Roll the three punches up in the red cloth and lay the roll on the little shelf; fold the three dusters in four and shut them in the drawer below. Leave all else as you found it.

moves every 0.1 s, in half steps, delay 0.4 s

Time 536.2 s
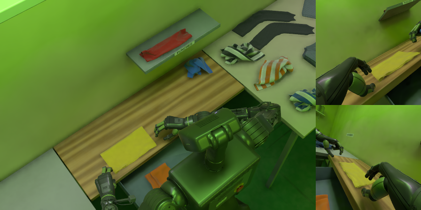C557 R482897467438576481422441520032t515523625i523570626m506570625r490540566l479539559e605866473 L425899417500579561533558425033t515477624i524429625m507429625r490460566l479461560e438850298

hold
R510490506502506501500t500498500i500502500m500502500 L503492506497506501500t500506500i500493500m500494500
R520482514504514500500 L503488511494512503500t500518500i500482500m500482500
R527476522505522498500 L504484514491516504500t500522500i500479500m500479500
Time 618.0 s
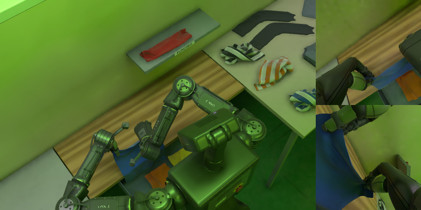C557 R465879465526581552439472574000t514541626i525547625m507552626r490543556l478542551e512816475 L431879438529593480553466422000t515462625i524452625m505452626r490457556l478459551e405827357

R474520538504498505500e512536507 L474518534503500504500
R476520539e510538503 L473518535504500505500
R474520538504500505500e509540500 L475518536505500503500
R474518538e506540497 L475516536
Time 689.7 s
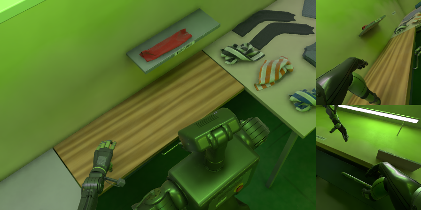C557 R511931470412523541479403509041t515522625i524571625m506583628r490540568l479539560e596880462 L429872428506588546488547412096t515512623i521394624m504394625r487393622l472396603e416822313

hold
Rt500494500i500506500m500506500
R505492498498500495500t500482500i500518500m500518500
R509482496496498491500t500472500i500528500m500528500
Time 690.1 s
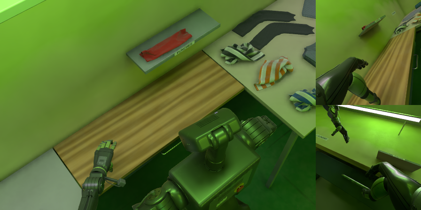C557 R515930468412526541476404511035t515522625i524571625m506572625r490540567l479539560e599879463 L429872428506588546488547412096t515512623i521394624m504394625r487393622l472396603e416822313

R510474494494498485500t501476499i500525500m500527500
R508468493492498482500t500483497
R508464493492496482500t500492498i500506499
R508462493492496482500i500503499
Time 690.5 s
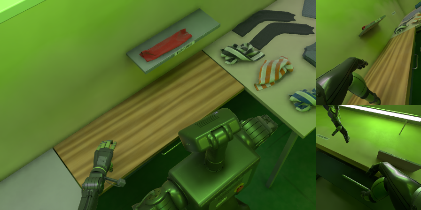C557 R516928467413530540473405512070t515505626i524590626m506589626r490540567l479539560e602876464 L429872428506588546488547412096t515512623i521394624m504394625r487393622l472396603e416822313

R506464497492496482500e529452526
R503462499492496482500
R500462500492496482500
R499462502492496482500
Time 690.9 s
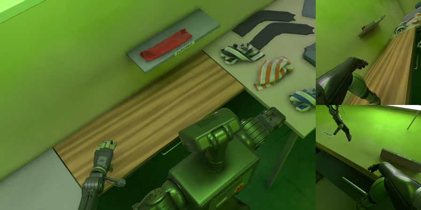C557 R517921465418544536459410517096t515488623i524605624m506606626r490540567l479539560e610867469 L429872428506588546488547412096t515512623i521394624m504394625r487393622l472396603e416822313

R496462503492496482500
R494460503494496483500
R492460502494496483500
R489460503493496480500
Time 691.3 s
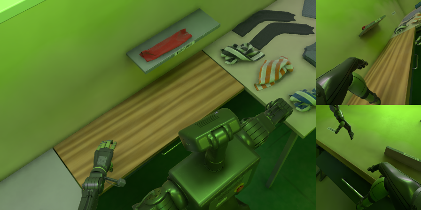C557 R518914465424557531447418521096t515488623i523602626m506606626r490540567l479539560e616856473 L429872428506588546488547412096t515512623i521394624m504394625r487393622l472396603e416822313

R486460504493496480500
R485458506494496483500
R483458506494496483500
R480458507493496480500
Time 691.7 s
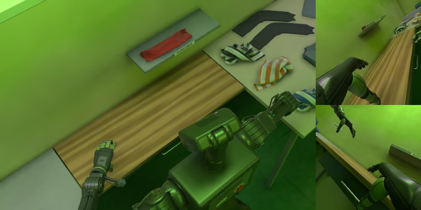C557 R516906465433569526435428523096t515488623i523601626m506606626r490540567l479539560e620847476 L429872428506588546488547412096t515512623i521394624m504394625r487393622l472396603e416822313

R480462507494496483500
R483466506494496485500
R487474507495498488500
R491480504498498492500
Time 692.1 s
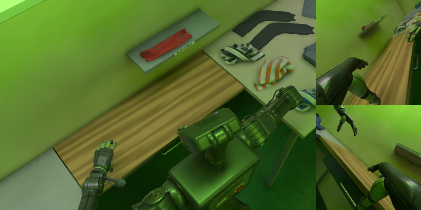C557 R513898466443579520425439525096t515488623i523601626m506606626r490540567l479539560e621840478 L429872428506588546488547412096t515512623i521394624m504394625r487393622l472396603e416822313

R495490502
hold
hold
hold
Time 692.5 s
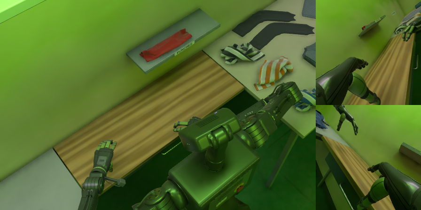C557 R510893467450585516419447525096t515488623i523601626m506606626r490540567l479539560e620837480 L429872428506588546488547412096t515512623i521394624m504394625r487393622l472396603e416822313

hold
hold
hold
hold
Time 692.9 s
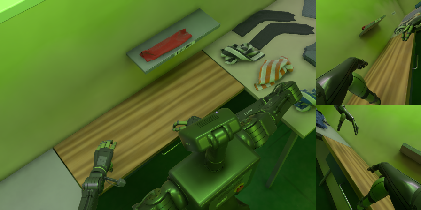C557 R510892467450585516419447525096t515488623i523601626m506606626r490540567l479539560e620837480 L429872428506588546488547412096t515512623i521394624m504394625r487393622l472396603e416822313

hold
hold
hold
hold
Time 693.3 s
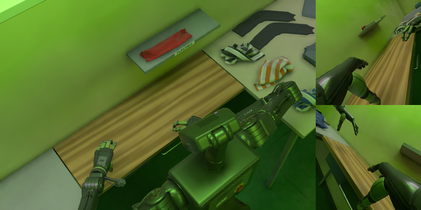C557 R510892467450585516419447525096t515488623i523601626m506606626r490540567l479539560e620837480 L429872428506588546488547412096t515512623i521394624m504394625r487393622l472396603e416822313

hold
hold
hold
hold
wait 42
done
